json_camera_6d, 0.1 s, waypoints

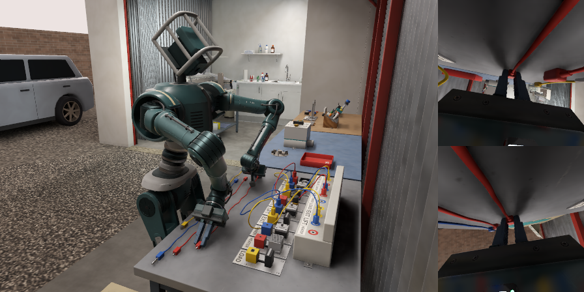R -61 315 1024, -33 79 -52, 91 12 -40, 14. L 201 151 1595, 32 39 86, -92 -11 39, 14. Base. Camera 603, 1 -96 -28
{"right": {"position": [-0.061, 0.315, 1.024], "rotation": [0.251, 0.603, 0.757, 0.911, 0.118, -0.396], "gripper": 0.014}, "left": {"position": [0.201, 0.151, 1.595], "rotation": [-0.246, 0.914, -0.322, -0.916, -0.110, 0.387], "gripper": 0.014}, "base": [0.000, 0.000, 0.000]}

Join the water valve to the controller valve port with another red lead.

{"right": {"position": [-0.058, 0.303, 1.021], "rotation": [0.246, 0.602, 0.759, 0.914, 0.116, -0.388], "gripper": 0.000}, "left": {"position": [0.204, 0.141, 1.589], "rotation": [-0.246, 0.914, -0.322, -0.916, -0.110, 0.387], "gripper": 0.000}, "base": [-0.001, 0.000, 0.000]}
